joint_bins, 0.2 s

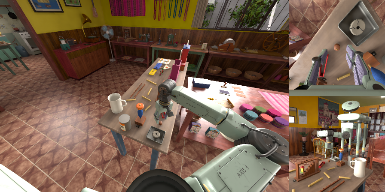R joints 51 90 -83 122 -86 96 -150, 632 65 66, 0 0 -100, -64 77 0, 56. Torso joints 537. Base. Camera 235 31 584, 71 27 -65, 36 -93 0

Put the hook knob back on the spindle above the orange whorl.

128 125 123 129 123 125 128 72 128 128 128 128
